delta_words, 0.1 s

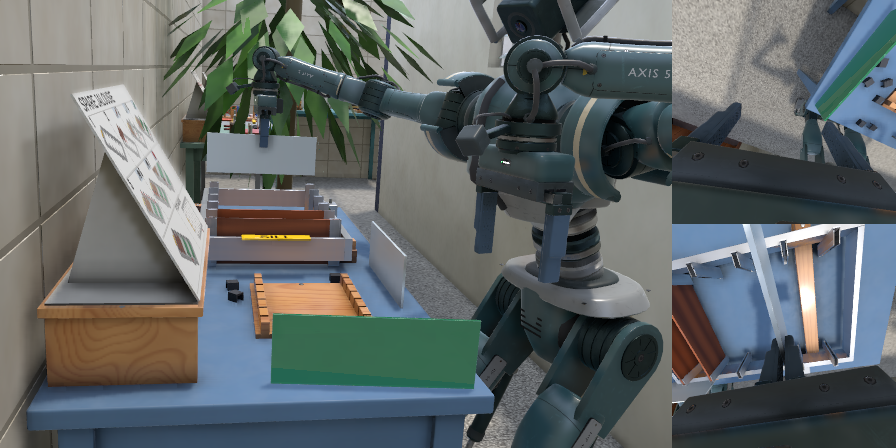R -177 187 1706, -1 100 -2, -21 2 98, 5. L 212 193 722, 1 100 -1, -37 1 93, 110. Base. Camera 417, 1 22 97, 100 -5 0

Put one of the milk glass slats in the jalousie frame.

R left 1 down 23 away 18 tipaway 1 cw 3 close 4 L right 0 B500500500
